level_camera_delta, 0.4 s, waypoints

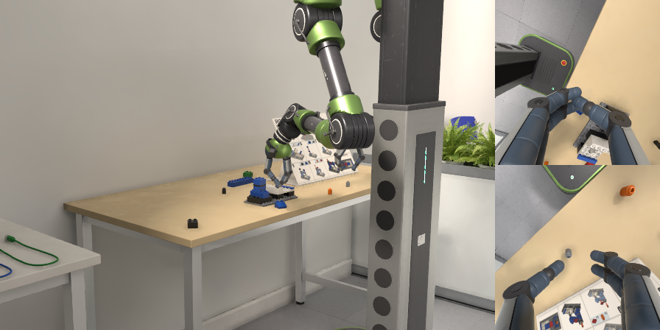R 398 442 2458, -14 98 15, -97 -10 -24, 38, tips 0 -28 145, 12 27 146, -12 27 147. L 102 428 2064, 0 100 0, -92 0 38, 0, tips 0 1 141, 12 -3 145, -12 -3 145. Base. Camera 1310, 0 17 98, 100 0 0

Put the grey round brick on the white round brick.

R513515519487447480501t500500500i500501500m500500501 L500500500t500505503i500498502m500497502 B500500500
